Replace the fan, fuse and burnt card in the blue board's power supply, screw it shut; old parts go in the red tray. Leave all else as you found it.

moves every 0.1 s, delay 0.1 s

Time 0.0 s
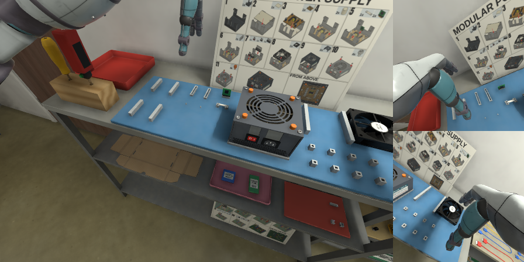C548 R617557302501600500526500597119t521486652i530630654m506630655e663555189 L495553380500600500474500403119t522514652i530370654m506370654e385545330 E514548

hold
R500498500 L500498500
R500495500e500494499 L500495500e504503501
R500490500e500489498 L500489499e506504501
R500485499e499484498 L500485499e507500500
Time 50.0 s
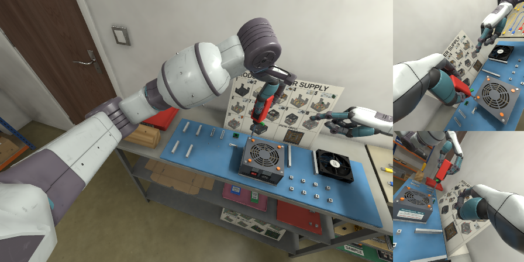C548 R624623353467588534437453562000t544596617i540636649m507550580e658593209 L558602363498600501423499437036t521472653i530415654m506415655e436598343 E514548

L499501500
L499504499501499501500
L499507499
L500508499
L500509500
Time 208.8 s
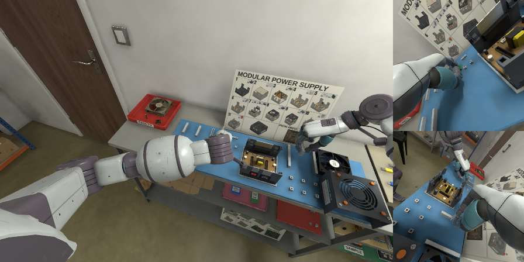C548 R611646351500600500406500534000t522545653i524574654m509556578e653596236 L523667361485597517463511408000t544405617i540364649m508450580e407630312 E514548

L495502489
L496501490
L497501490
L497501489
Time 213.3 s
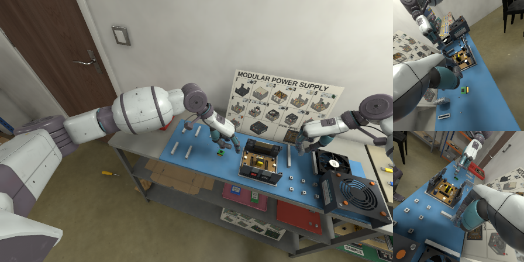C548 R611646351500600500406500534000t522545653i524574654m509556578e653596236 L524651359499600503402499520000t544405617i540364650m508450580e393601328 E514548

L507499508498518500500
L507499507499517500500
L506500505499514501500
L504500504499510501500
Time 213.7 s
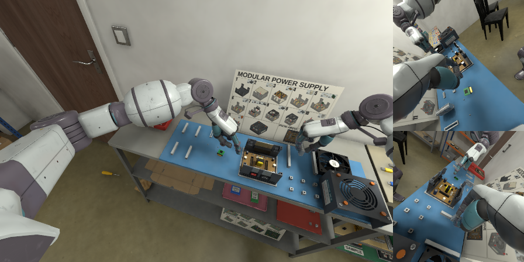C548 R611646351500600500406500534000t522545653i524574654m509556578e652596236 L527651362500600501411499546000t544405617i540364650m508450580e403601333 E514548

L502500503499506501500
L501500501500503500500
hold
hold
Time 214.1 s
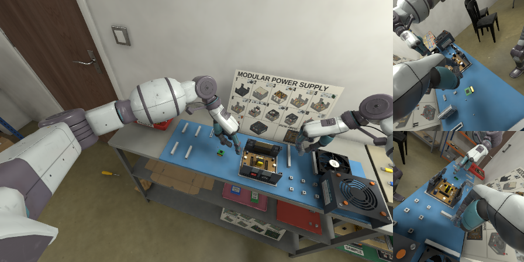C548 R611646351500600500406500534000t522545653i524574654m509556578e652596236 L528651363500600501414499551000t544405617i540364650m508450580e406600334 E514548

hold
Lt500506508i498501501m500500501
Lt497524523i492502502m500499504
Lt490566538i489505503m501499507
Lt481593528i487506503m501497510
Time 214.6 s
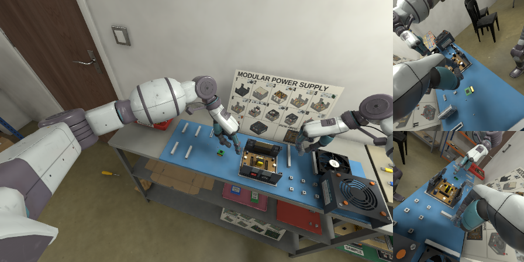C548 R611646351500600500406500534000t522545653i524574654m509556578e652596236 L528651363500600501414499551000t543419634i535365651m508449583e406600334 E514548

Lt485573512i490505501m501497509
Lt487540498i493503500
Lt493521495
hold
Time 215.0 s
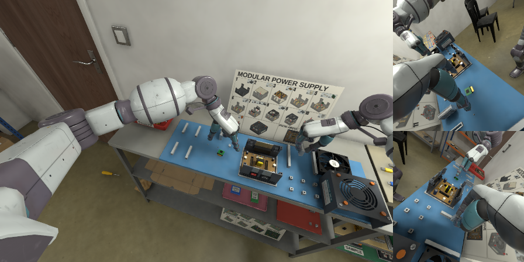C548 R611646351500600500406500534000t522545653i524574654m509556578e652596236 L528651363500600501414499551072t524503655i522374654m509446593e406600335 E514548

hold
hold
hold
hold
hold
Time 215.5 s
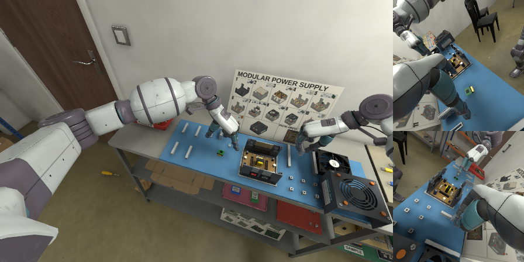C548 R611646351500600500406500534000t522545653i524574654m509556578e652596236 L528651363500600501414499551082t521514652i522375654m509446593e406600335 E514548

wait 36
L499512498497501502500t500497501i500504500
L499523497495501503500t500494501i500507500e508505500
L499528496494501503500t500491501i500508499e509507500
L500521497496501503500t500490501i500507499
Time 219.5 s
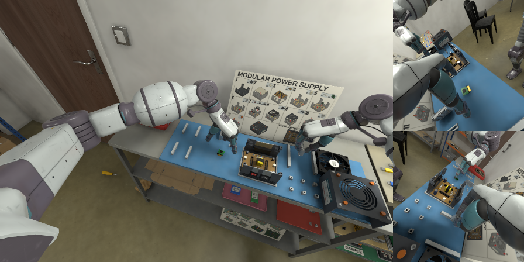C548 R611646351500600500406500534000t522545653i524574654m509556578e652596236 L527658362497600495414499552071t522507653i522384655m509446593e408602334 E514548

L500512497t500490500i500507499
Lt500489500i500509500
L500499500500500500500t500489500i500510496
L500500500t500491499i501510490
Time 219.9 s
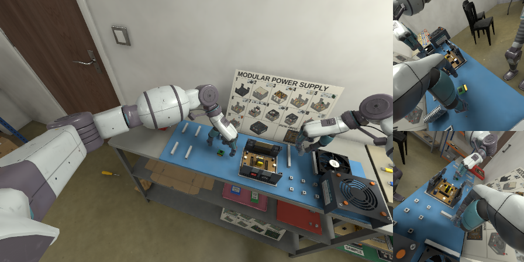C548 R611646351500600500406500534000t522545653i524574654m509556578e652596236 L527661361495600494415499552055t522496653i522393654m509446593e409603334 E514548

Lt500491494i502510485
Lt501490487i502509485
Lt502490484i502509491
Lt502494487i501503496
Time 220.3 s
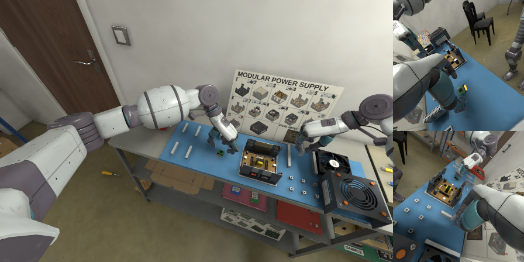C548 R611646351500600500406500534000t522545653i524574654m509556578e652596236 L527661361495600493415499552032t523480641i524409636m509446593e409603334 E514548

Lt501494492i500503499
L500499500t500495496i500502500
hold
hold
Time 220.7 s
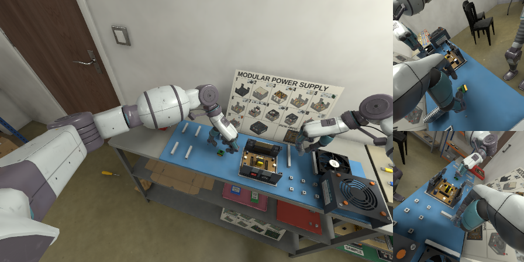C548 R611646351500600500406500534000t522545653i524574654m509556578e652596236 L527661361495600493415499552023t524473633i525413635m509446593e409603334 E514548

Lt500498500
Li500502500m500500499
L500504500500499500500i500499500m500499500
L501512501499497500500t500499500i500499500
L501517502499496499500i500499500
L501516502499496499500
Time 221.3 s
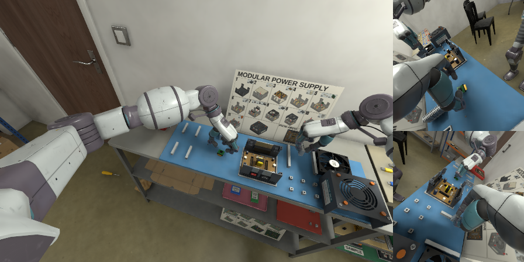C548 R611646351500600500406500534000t522545653i524574654m509556578e652596236 L527663361495600493414499551022t524472633i525412635m509445593e410604334 E514548

L500513502
L501511500500499500500
L500507500
L500503500
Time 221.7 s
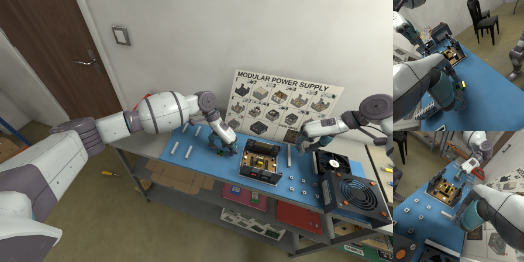C548 R611646351500600500406500534000t522545653i524574654m509556578e653596236 L528669361496600492412500548022t524471633i525412635m509445593e410607332 E514548

hold
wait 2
L500501500
hold
L500502500
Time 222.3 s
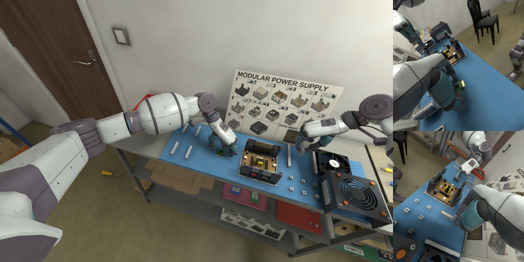C548 R611646351500600500406500534000t522545653i524574654m509556578e652596236 L528670361496600492412500548022t524471633i525412635m509445593e410607332 E514548

hold
L500502500
hold
L500502500
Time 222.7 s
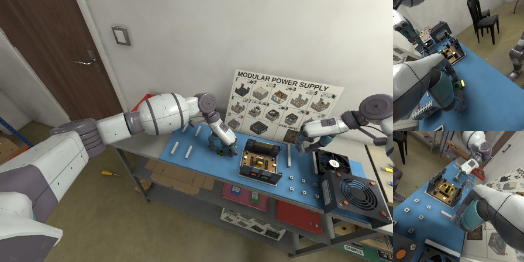C548 R611646351500600500406500534000t522545653i524574654m509556578e652596236 L528670361496600492412500548022t524471633i525412635m509445593e410608332 E514548

hold
hold
Rt500509498
hold
hold
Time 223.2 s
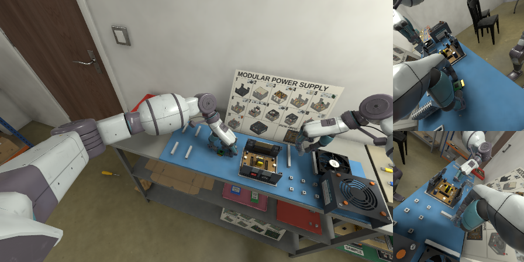C548 R611646351500600500406500534000t522545653i524574654m509556578e652596236 L528671362496600492412500548022t524471633i525412635m509445593e410608332 E514548

hold
hold
L500500500500500499500
L500501500499500498500
hold
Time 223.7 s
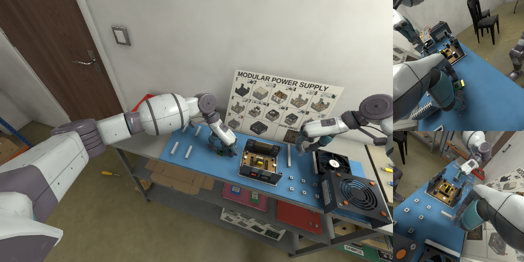C548 R611646351500600500406500534000t522545653i524574654m509556578e652596236 L528671361497600492412501548022t524471633i525412635m509445593e410608332 E514548

L500501500500500499500
hold
Lt500499500i500501500
L500502500t500496500i500505500
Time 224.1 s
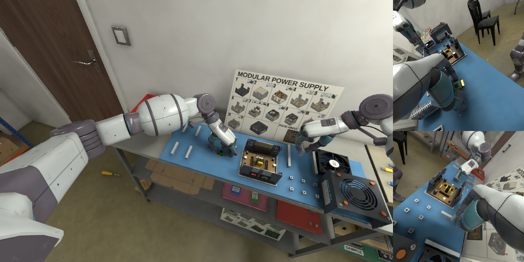C548 R611646351500600500406500534000t522545653i524574654m509556578e652596236 L528671362498600492412502548022t524471633i525413635m509445593e410608331 E514548

L500501500t500495500
Rt501508498i501492498 Li500505500
Li500505500
Li500505500
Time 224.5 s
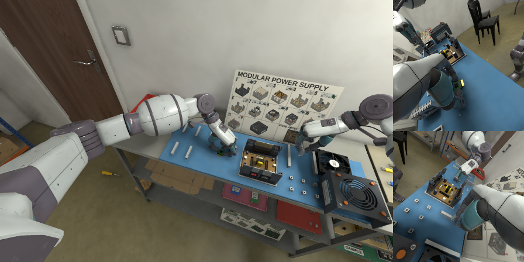C548 R611646351500600500406500534000t522545653i524575655m509556578e653596236 L528671362498600492412502548014t524467633i526419635m509445593e410608331 E514548

Lt500498500i500505500
Rt501507498 Lt500497500i500505500
Ri501492498 Lt500496500i500505500
Ri501493498 Lt501500500i500501499
Lt501498499i501502498m500500497
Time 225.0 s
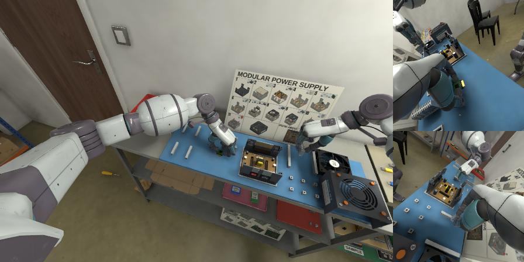C548 R611646351500600500406500534000t522545653i524575655m509556578e653596236 L528671362498600492412502548010t524465633i526423636m509445593e410608331 E514548

Lm500501496
Lt500497499i500504499m500501496
Rt501506498 Li500504499m500500496
Lm500500496
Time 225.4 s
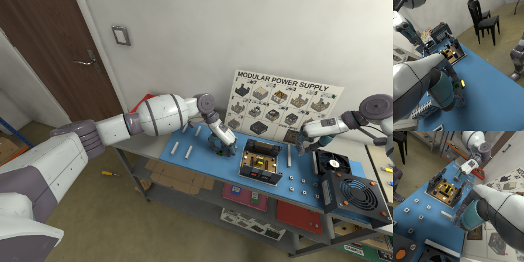C548 R611646351500600500406500534000t522545653i524575655m509556578e653596236 L528671362498600491412502548009t524465633i526423635m509446589e410608331 E514548

L500501500m500500496
hold
Rt501508498 Lm500499497
Rt501509498i501492498
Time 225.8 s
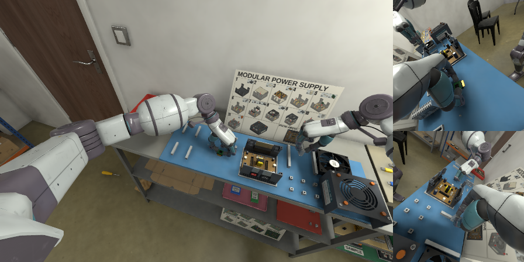C548 R611646351500600500406500534000t522545653i524574655m509556578e653596236 L528670361498600491412502548010t524464633i526423635m509445583e410608331 E514548

L500500500
L500499500
L500497500
Rt501507498i501492498 L500494500
Ri501493498 L500492500
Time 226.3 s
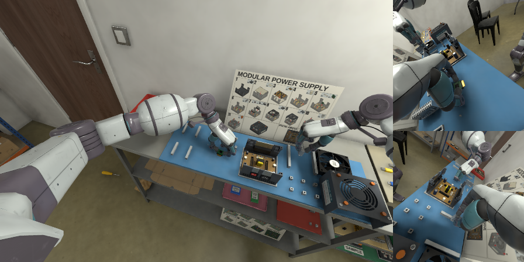C548 R611646351500600500406500534000t522545653i524575655m509556578e652596236 L528670361498600491412502548010t524464633i526423635m509445582e409608331 E514548

Rt501506498 L500491500
L500490500
Ri501494498 L500490500
Rm500500501 L500490500
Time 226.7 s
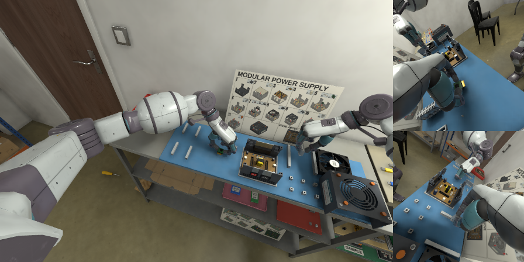C548 R611646351500600500406500534000t522545653i524574655m509556578e652596236 L528666361498600492412502547009t524464633i526424635m509445582e409607332 E514548

Rt501507498i501493498 L500494500
Rt501508498
Ri501492498 L500500500
hold
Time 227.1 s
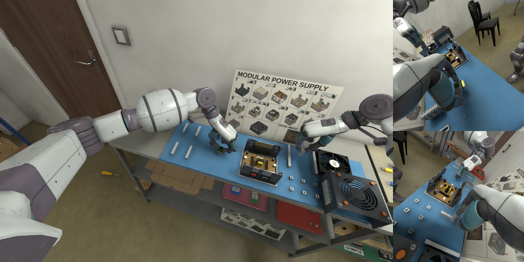C548 R611646351500600500406500534000t522545653i524575655m509556579e652596236 L528664361498600492412502548009t524464633i526424635m509445582e409606332 E514548

Rm500500499
L499499501503499499500
L499498501507498497500
L498496502511497495500
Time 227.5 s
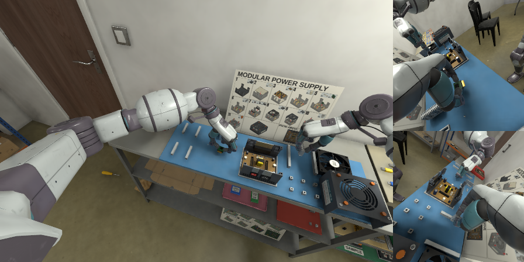C548 R611646351500600500406500534000t522545653i524575655m509556578e652596236 L528664362498600493412502547009t524464633i526424635m509445582e408606332 E514548

L497495502515497494500
L496495503517497494500
Rt501507498i501493498 L497495503517497494500t500497499i501504499
L498495504517497493500
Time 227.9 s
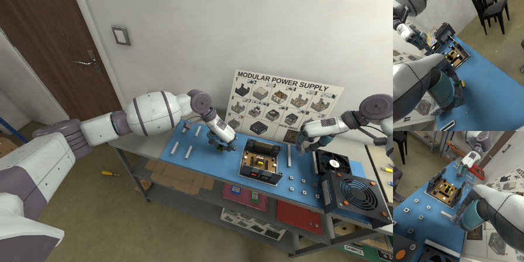C548 R611646351500600500406500534000t522545653i524575655m509556578e653596236 L527662364507599515410499543009t524464633i526424635m509445582e398606328 E514548

L498495504518497493500e477499488
L498497504518497493500
L498498505517497493500
L499502505517498492500
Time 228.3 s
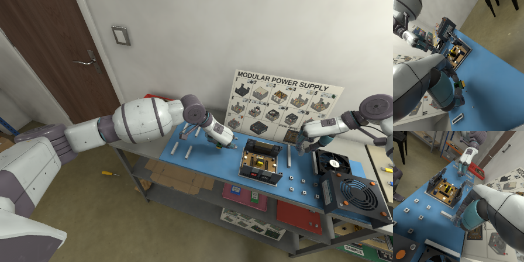C548 R611646351500600500406500534000t522545653i524575655m509556578e652596236 L527659367515591539408498539009t524464633i527425635m509445582e389607322 E514548

L500504507517498492500
L500505508517498492500
L500505509517498492500
L500506508518498492500
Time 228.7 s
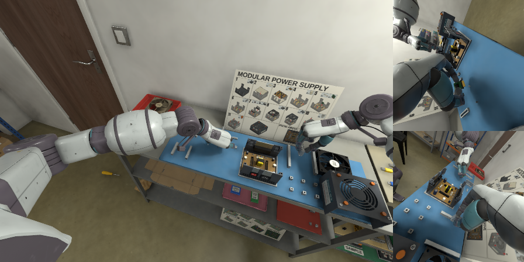C548 R611646351500600500406500534000t522545653i524575655m509556578e652596236 L527660371523578559407500536009t524464633i527425635m509445582e384612315 E514548

L500506508518498492500
L500506507516499493500
L500505507514499493500
L500505506512499495500
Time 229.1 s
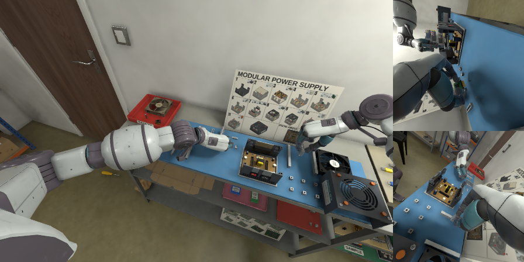C548 R611646351500600500406500534000t522545653i524575655m509556578e653596236 L527661374528562573406502535009t524464633i527425635m509445582e382618308 E514548

L500504504509499496500
L500502502505499498500
L499501501502499499500
hold
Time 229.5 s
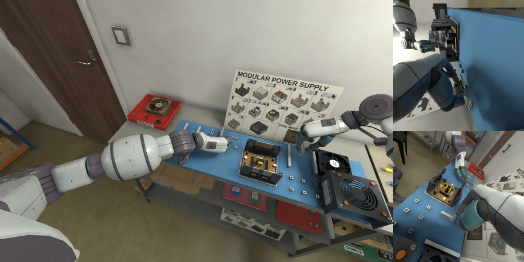C548 R611646351500600500406500534000t522545653i524575655m509556578e652596236 L528662376530551581406503534009t524464633i527425635m509445582e382624301 E514548

L500501500
hold
hold
L501502502
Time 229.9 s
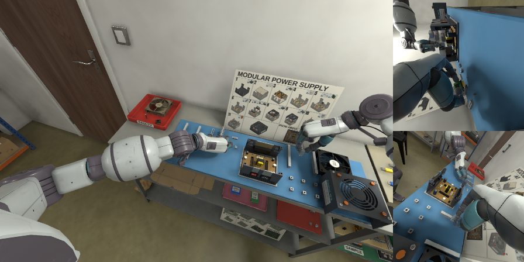C548 R611646351500600500406500534000t522545653i524575655m509556578e652596236 L528662376530550581406503533009t524464633i527425635m509445582e382625301 E514548

L502504504
L502505505
L502505504
L501505502
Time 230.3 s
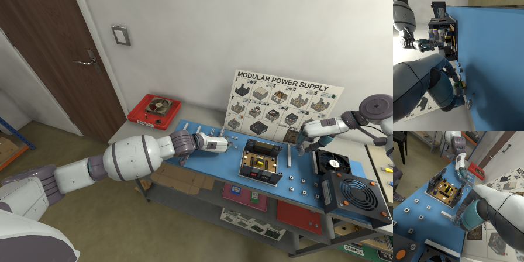C548 R611646351500600500406500534000t522545653i524575655m509556578e652596236 L528663377530550581406503533009t524464633i527425635m509445582e383625302 E514548

L500504501
L500502501
hold
hold
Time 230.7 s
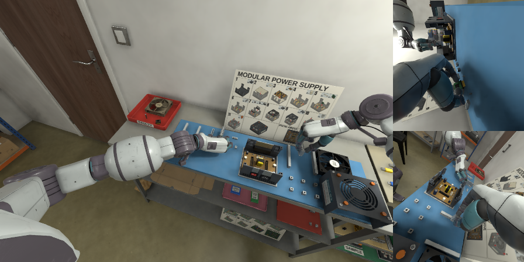C548 R611646351500600500406500534000t522545653i524575655m509556578e653596236 L528665378530550581406503533009t524464633i527425635m509445582e384625302 E514548

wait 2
L500500501
L500500502
L501500502
hold
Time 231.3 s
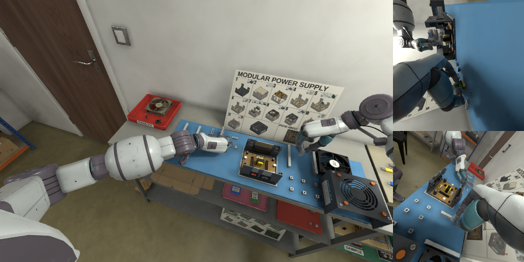C548 R611646351500600500406500534000t522545653i524575655m509556578e653596236 L528665379530550581406503533009t524464633i527425635m509445582e384625302 E514548

hold
L500501501
hold
hold
L500500500
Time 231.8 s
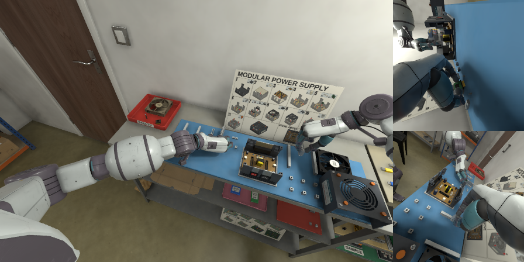C548 R611646351500600500406500534000t522545653i524575655m509556578e652596236 L529665379530550581406503533009t524464633i527425635m509445582e384625302 E514548

Li500502500
Lt500499500i500501500
Lt500501500i500499500
hold
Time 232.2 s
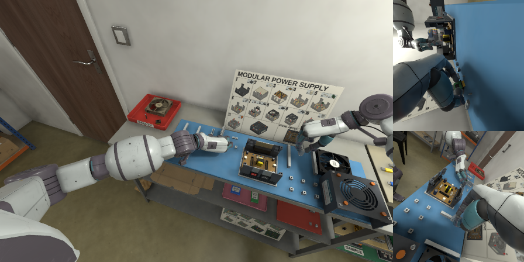C548 R611646351500600500406500534000t522545653i524575655m509556578e652596236 L529665379530550581406503533009t524464633i527424636m509445582e384625302 E514548

Lt500502500i500498500
hold
Lt500502500i500497500
Lt500501500
Li499497500
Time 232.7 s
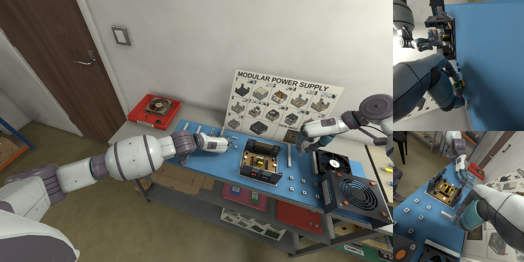C548 R611646351500600500406500534000t522545653i524575655m509556578e653596236 L529665379530550581406503533013t524467633i527422635m509445582e384625302 E514548

Lt500502500i499493500m500500503
Lt500501500i498492500m500501506
Lm500500507
Li499499500m500500506
